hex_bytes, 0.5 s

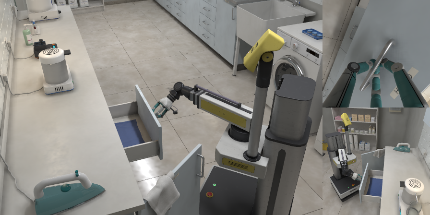R -89 1219 1769, -71 58 -40, -56 -81 -18, 0, tips 0 -7 146, 5 3 145, -5 2 145. Camera 1963, -2 55 84, 100 3 0

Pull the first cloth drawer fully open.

88A56C47B813891805C5D80080C800800800800800800800
